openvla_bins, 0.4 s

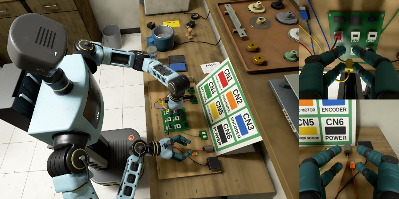R 164 214 752, 96 6 29, 10 85 -51, 26, tips 19 -21 131, 19 21 131, -19 21 131, -19 -21 131. L 116 54 862, 1 51 86, 10 86 -51, 10, tips 19 13 131, 19 -13 131, -19 -14 132, -19 14 131. Base. Camera 879, -7 -51 -86

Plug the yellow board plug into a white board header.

128 128 128 128 128 128 59 128 128 128 128 128 128 128 128 128 128 128 128 132 147 145 126 107 141 24 128 128 128 128 128 128 128 129 128 128 128 128 128 128 128
